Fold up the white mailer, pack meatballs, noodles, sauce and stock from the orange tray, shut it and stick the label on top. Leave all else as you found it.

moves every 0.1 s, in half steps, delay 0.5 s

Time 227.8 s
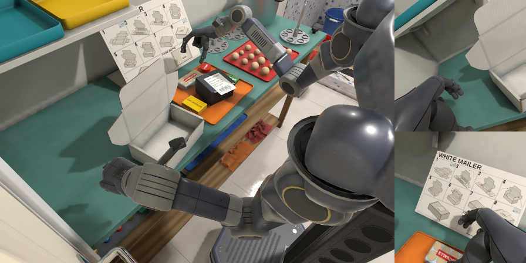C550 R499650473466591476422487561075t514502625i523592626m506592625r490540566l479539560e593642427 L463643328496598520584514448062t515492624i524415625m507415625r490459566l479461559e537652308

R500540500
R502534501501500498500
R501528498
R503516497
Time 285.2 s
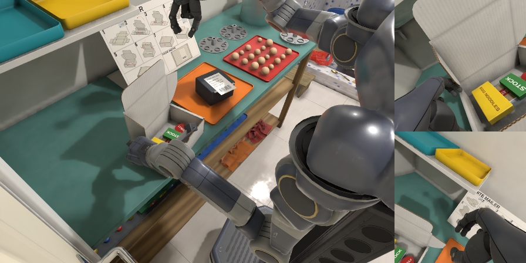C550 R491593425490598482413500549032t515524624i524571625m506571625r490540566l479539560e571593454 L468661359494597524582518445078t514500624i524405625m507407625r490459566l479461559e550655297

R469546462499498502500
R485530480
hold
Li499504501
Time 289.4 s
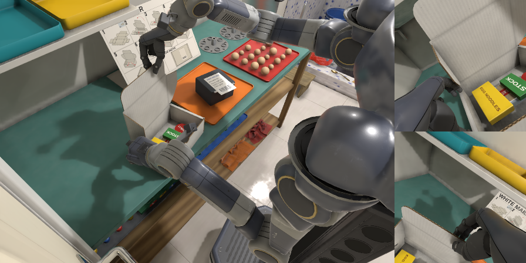C550 R471614405491598481411500545000t515539625i524554625m507552626r490540566l478539559e556600444 L468661359494597524582518445077t514498624i524406625m506407625r490459564l479460558e550655297

R503502500502500501500
R514506493510500513500r500501497l500501498
R523510488515500526500
R528514484519500531500e540532512
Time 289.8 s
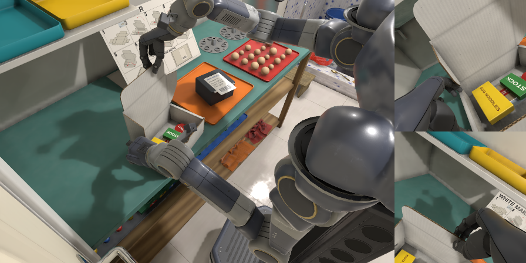C550 R471614405491598481411500545000t515540625i523554625m506553626r490540561l479540555e556600444 L468661359495597524582518445077t515498624i524405625m506407625r490460565l479460558e550655297

R530520483520500529500t500509497r500501498l500501498
R530522483520500529500
R527522483519500531500
R524526486519500531500i499495498r500502499
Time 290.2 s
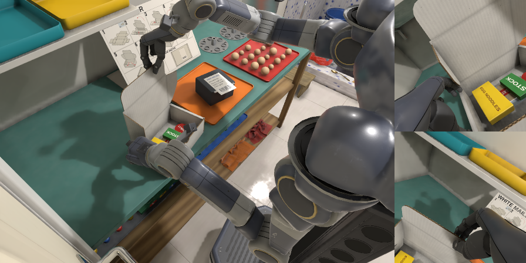C550 R473614404484598486411492545000t515540625i523554625m506553626r490541558l478541553e560603445 L468661359495597524582518445077t515498624i524405625m506407625r490460565l479460558e550655297

R520530488518500528500e543542499
R515534491518500528500e542540493
R512538492520500529500e544544490
R511540493520500529500e547544487
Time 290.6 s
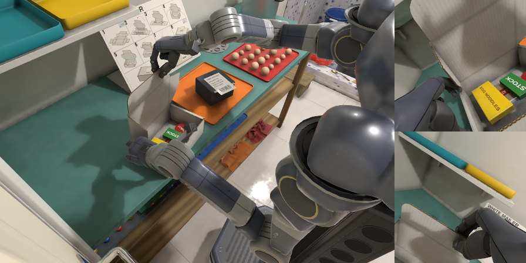C550 R478615401460592500417464541000t516541624i523555626m506553626r490542556l478542551e568611446 L468661359495597524582518445077t515498624i524405625m506407625r490460565l479460558e550654297

R507548495518500528500e548542485
R501554498516500528500e544536484
R497558500514500527500e537528486
R492556504517498527500t499506498i499493498e526520490
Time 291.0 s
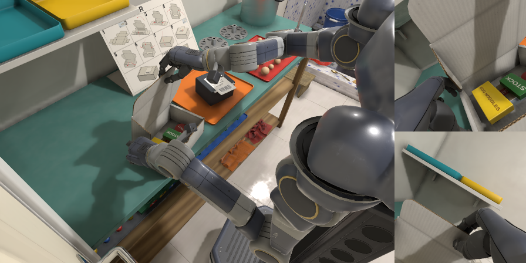C550 R482619399439578512429439534000t516542624i524556626m506554627r490544556l478542551e577620445 L468661359495597524582518445077t515498624i524405625m506407625r490460565l479460558e550655297

R488548505518498528500e512514492
R488544505518500528500t500508497i499495498e500510490
R488544505517500527500i498493498e490508490
R489544504517498527500
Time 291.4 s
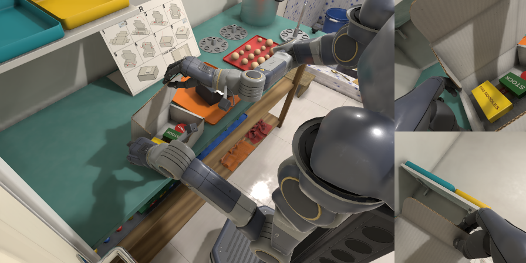C550 R484623398422558523447419524000t516544624i524558626m507557628r490544555l478542551e586627442 L469661358495597524582518445078t515498624i524403625m506407625r490460565l479460558e550654297

R489540504515498523500t500505498i499493498m499489496
R494526501503498500500t500501500i500497499m500495498
R497510497488500477500t500499500i500499499m500498499
R502496494481500466500t500498500i499499499m500498499
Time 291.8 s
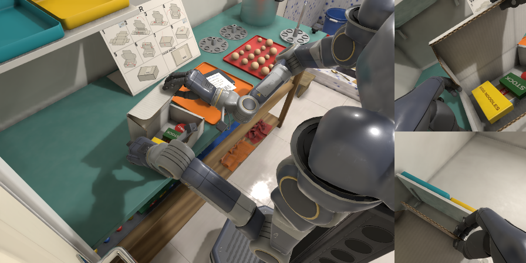C550 R483629399410533530469405511002t516543624i524559626m507560628r490544555l478542551e587629441 L468661359495597524582518445078t515499624i524404625m506407625r490460565l479460558e550654297

R506486492480498465500t500497500i499499499m499498499
R502480494480498465500t500496500i499501499m499499498
R500476497481498466500t500487500i499508498m499507497r500498504l500498504
R497472500481498466500t500483500i500513498m500512497r500497506l500499503e486488507
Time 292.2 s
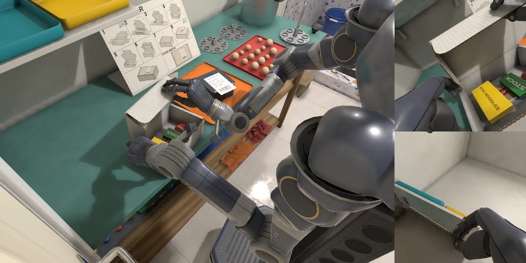C550 R482632399408524531477403506008t516541624i525564627m507566630r490544555l478542551e586630440 L468661359495597524582518445078t514499624i524405625m506407625r490460565l479460558e550655297

R493468502480500468500i499512498m500508496r500498507l501498505e470482509
R492464504480500468500i499505499m500501498l501500503
R493468502483500470500i500497500m500497499r500499504l500500503
R496482499488500483500i500495501m500497501r500500502l500500502
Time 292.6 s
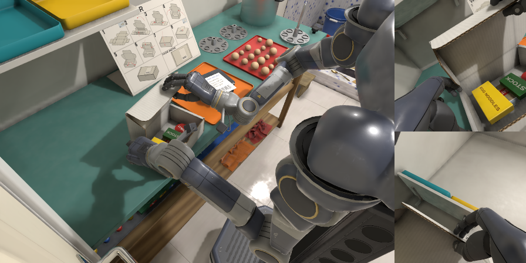C550 R484629398416547526456412518014t515537624i524565626m506567629r490544556l478542551e589630441 L468661359495597524582518445078t514499624i524405625m506407625r490460565l479460558e550655297

Ri500496501r500500502
R503500500500500500500m500499500l500500501
R503500500m500499500l500500501
R506496502
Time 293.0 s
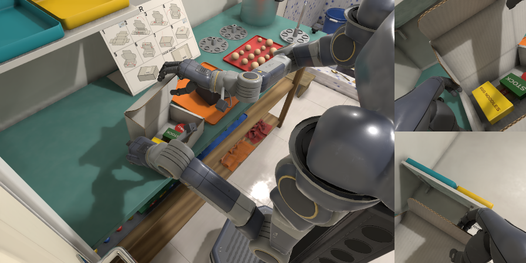C550 R483622399430570518436429530039t515522624i523577624m506575625r490541563l479540556e581625442 L468661359495597524582518445078t514499624i524405625m506407625r490460565l479460558e550654297

R530480511498500499500
R553464523493500496500e541486523
R563468531481500495500l501499501e559488523
R562484535472500490500e573496516
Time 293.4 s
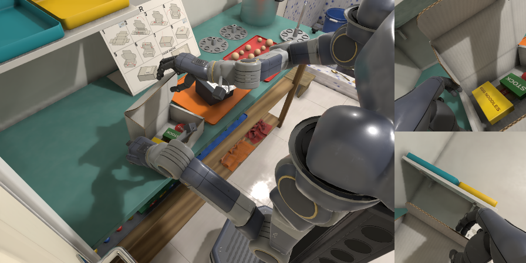C550 R483621398434574515433433532036t515522624i523573625m506572625r490541566l478540558e580625442 L468661359495597524582518445078t515499624i524405625m506407625r490460565l479460558e550654297

R554502539466500488500e583500509
R544516544465500486500e588498503
R524522553465502486500e578492502
R504522561463502488500
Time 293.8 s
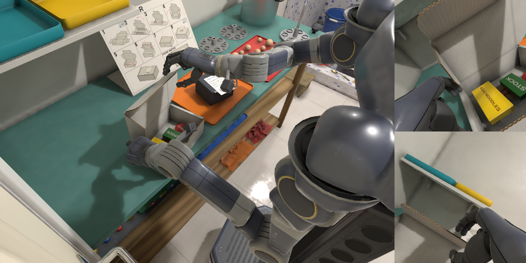C550 R491616402435575512432436535036t515522624i523572625m506572625r490541566l478540559e588623446 L468661359495597524582518445078t515499624i524405625m506407625r490460565l479460558e550654297

R488520562463500488500
R475518562463500488500
R467520559466500488500
R462524552466500488500e484478516
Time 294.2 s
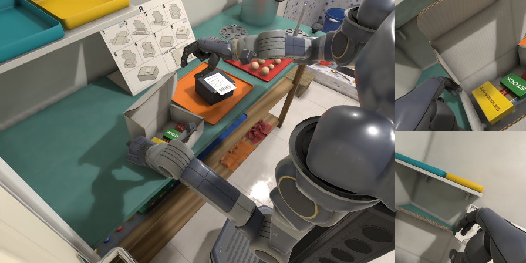C550 R502617411443582492427453549036t515522624i523572625m506572625r490541566l479539560e607622447 L468661359495597524582518445078t515499624i524405625m506407625r490460565l479460558e550655297

R461530535468502489500e475488511
R465534518474502491500e475502502
R481524505485500496500e486506499
R496506499496500499500
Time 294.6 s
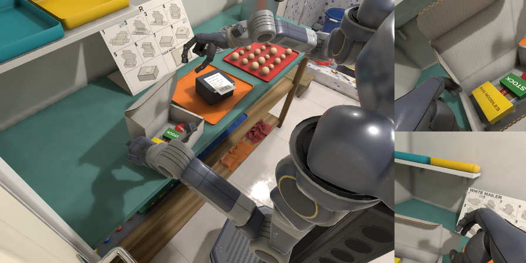C550 R498622424451581469423476560036t515522624i523572625m506572625r490541566l479539560e611618450 L468661359495597524582518445078t515499624i524405625m506407625r490460565l479460558e550655297

hold
hold
R488510495500498497500
R476520491498498496500
